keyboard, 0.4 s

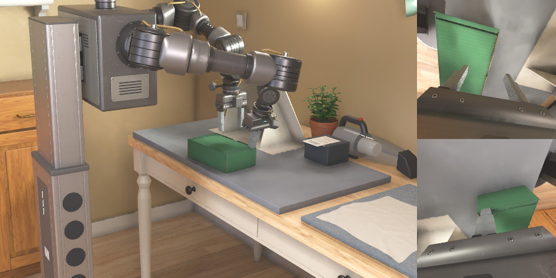R 160 623 1977, -20 95 24, -78 0 -63, 0. L 88 589 2087, 0 100 0, 78 0 63, 80. Base. Camera 733, 0 29 96, 100 -1 0

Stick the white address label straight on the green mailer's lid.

R> a2 r21 w3 k10 l8
